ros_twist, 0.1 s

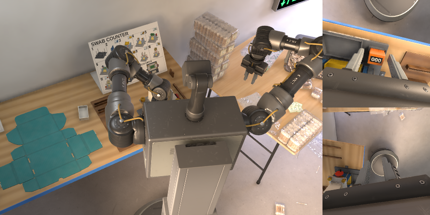R 410 -370 312, 0 0 -100, -70 -71 0, 29. L 359 72 38, 1 0 -100, -37 93 0, 60. Base. Camera -742 285 1557, 63 -13 -77, -14 -99 5

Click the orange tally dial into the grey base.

right_twist: {linear: {x: 0.000, y: 0.000, z: 0.000}, angular: {x: 0.00, y: 0.00, z: 0.00}}
right_gripper: {position: 0.029}
left_twist: {linear: {x: 0.025, y: 0.021, z: 0.191}, angular: {x: 0.00, y: 0.00, z: 0.00}}
left_gripper: {position: 0.060}
cmd_vel: {linear: {x: 0.000, y: 0.000}, angular: {z: 0.00}}
